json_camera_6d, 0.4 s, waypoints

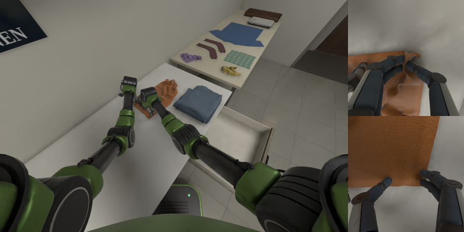R -197 -34 908, 0 57 82, 76 53 -37, 59, tips 0 -39 146, 12 38 146, -12 37 146. L -307 -117 951, 0 57 82, -60 -66 46, 0, tips 0 8 141, 12 -9 144, -12 -10 145. Base. Head 0 55. Camera 1552, 0 -57 -82
{"right": {"position": [-0.197, -0.034, 0.908], "rotation": [0.644, -0.627, 0.438, 0.765, 0.528, -0.370], "gripper": 0.059, "thumb": [0.000, -0.039, 0.146], "index": [0.012, 0.038, 0.146], "middle": [-0.012, 0.037, 0.146]}, "left": {"position": [-0.307, -0.117, 0.951], "rotation": [-0.804, 0.489, -0.339, -0.595, -0.658, 0.461], "gripper": 0.000, "thumb": [0.000, 0.008, 0.141], "index": [0.012, -0.009, 0.144], "middle": [-0.012, -0.010, 0.145]}, "base": [0.000, 0.000, 0.000], "head": [0.001, 0.958]}

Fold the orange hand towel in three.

{"right": {"position": [-0.197, -0.032, 0.911], "rotation": [0.644, -0.627, 0.438, 0.765, 0.528, -0.370], "gripper": 0.060, "thumb": [0.000, -0.039, 0.146], "index": [0.012, 0.038, 0.146], "middle": [-0.012, 0.038, 0.146]}, "left": {"position": [-0.307, -0.117, 0.952], "rotation": [-0.804, 0.489, -0.339, -0.595, -0.659, 0.461], "gripper": 0.000, "thumb": [0.000, -0.013, 0.129], "index": [0.012, 0.009, 0.136], "middle": [-0.012, 0.009, 0.136]}, "base": [0.000, 0.000, 0.000], "head": [-0.002, 0.958]}
